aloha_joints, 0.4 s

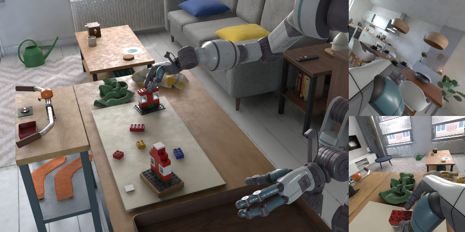R joints -19 39 38 111 7 -69 114, 403 -810 129, 62 -18 -76, -30 -95 -2, 16, tips 22 33 153, 24 84 155, 9 55 78. L joints 28 25 -17 114 12 -41 83, 762 119 287, 57 -72 -39, -82 -53 -22, 119, tips 21 14 152, 30 -130 154, 6 -130 154. Torso joints 545. Base. Camera 1413 649 1030, -53 -67 -52, -77 64 -4
[0.490, 0.430, -0.303, 1.985, 0.209, -0.715, 1.454, 1.00, 0.021, 0.014, 0.152, 0.030, -0.130, 0.154, 0.006, -0.130, 0.154, -0.338, 0.687, 0.661, 1.937, 0.119, -1.201, 1.995, 0.14, 0.022, 0.033, 0.153, 0.024, 0.084, 0.155, 0.009, 0.055, 0.078, 0.545, 0.000, 0.000, 0.000]

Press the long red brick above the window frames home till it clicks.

[0.490, 0.430, -0.304, 1.984, 0.209, -0.715, 1.454, 1.00, 0.021, 0.013, 0.152, 0.030, -0.130, 0.154, 0.006, -0.130, 0.154, -0.363, 0.716, 0.717, 1.917, 0.177, -1.190, 1.964, 0.20, 0.022, 0.027, 0.153, 0.023, 0.090, 0.155, 0.009, 0.053, 0.089, 0.545, 0.000, 0.000, 0.000]
